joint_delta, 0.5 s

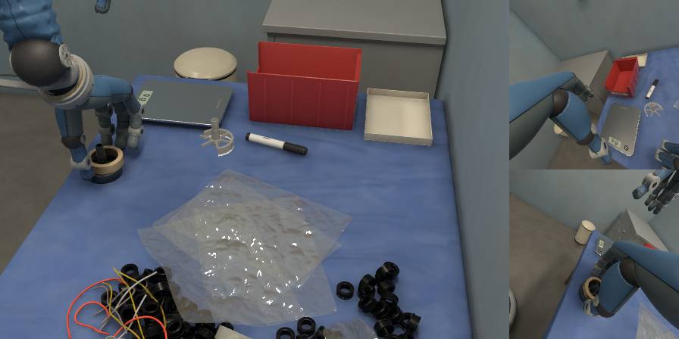R joints 134 -10 -12 134 -53 48 16, 505 -218 796, 0 0 -100, 77 64 0, 79, tips 26 22 198, 37 127 199, 7 128 199, -22 128 194. L joints 132 3 53 93 93 54 -92, 706 -73 1026, 0 0 -100, -100 0 0, 154, tips 26 17 196, 37 -167 198, 7 -168 200, -22 -169 194. Torso joints 198. Camera 215 -1179 1490, 45 65 -61, 82 -57 -1

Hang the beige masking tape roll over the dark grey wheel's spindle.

R620530493518374435598517t500491500i500509500m500507500r500508500
